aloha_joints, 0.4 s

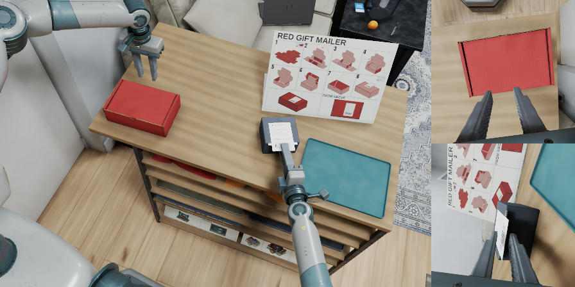R joints 30 56 -49 93 -46 1 16, 744 -329 938, 85 48 -20, -18 -10 -98, 22. L joints 105 21 -121 67 114 -73 46, 752 190 1037, 0 0 -100, -14 99 0, 40. Torso joints 777. Base. Camera 66 -375 2003, 48 21 -85, 44 -90 3
[1.835, 0.371, -2.113, 1.164, 1.984, -1.273, 0.801, 0.31, 0.519, 0.976, -0.856, 1.617, -0.809, 0.021, 0.273, 0.17, 0.777, 0.000, 0.000, 0.000]

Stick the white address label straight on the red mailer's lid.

[1.834, 0.369, -2.113, 1.161, 1.984, -1.273, 0.800, 0.31, 0.518, 0.978, -0.856, 1.618, -0.808, 0.022, 0.274, 0.00, 0.777, 0.000, 0.000, 0.000]
